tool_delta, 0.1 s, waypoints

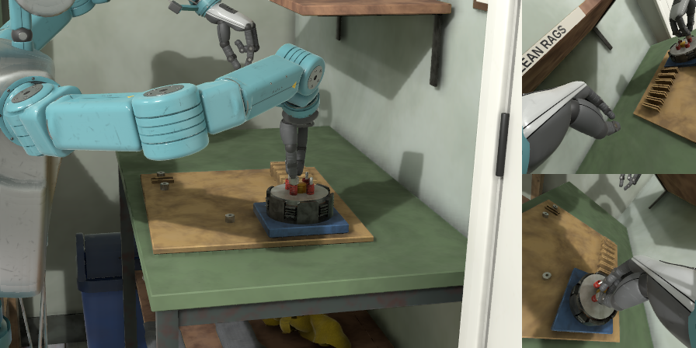R 63 440 1476, -1 100 -1, 19 1 98, 5, tips 15 37 125, 24 57 125, 7 57 125. L -37 326 1901, 17 98 -5, -95 18 27, 1, tips 16 -35 124, 16 -59 125, 7 -43 74. Base. Camera 561, 0 29 96, 100 -1 0

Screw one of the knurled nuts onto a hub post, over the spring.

R501501501500499423501t500500500i500499500m500501501 L500500501500500500501t500501501i500500500m500500500 B500500500
